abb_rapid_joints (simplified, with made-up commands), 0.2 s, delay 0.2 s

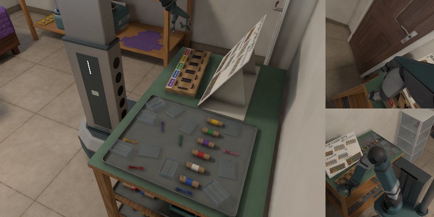R joints 71 17 144 -19 -9, 197 -375 91, -8 -4 -100, 43 -90 0, 38, tips 15 10 125, 16 83 126, 6 44 74. Torso joints 627. Base. Camera -1016 -786 694, 68 29 -68, 39 -92 0
MoveAbsJ [71.4,17.2,144.1,-18.8,-8.5], v10, fine, tool0;
g_MoveTo 38.2;
Set_thumb [15.3,10.3,124.6];
Set_index [15.6,83.4,125.5];
Set_middle [6.2,43.7,74.4];
Set_torso [627.0];
Set_base [0.0,0.0,0.0];

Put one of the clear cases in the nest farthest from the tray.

g_MoveTo 38.5;
Set_thumb [15.3,10.2,125.0];
Set_index [15.6,83.5,125.5];
Set_middle [6.2,43.5,74.9];
Set_base [-25.7,0.0,-0.1];
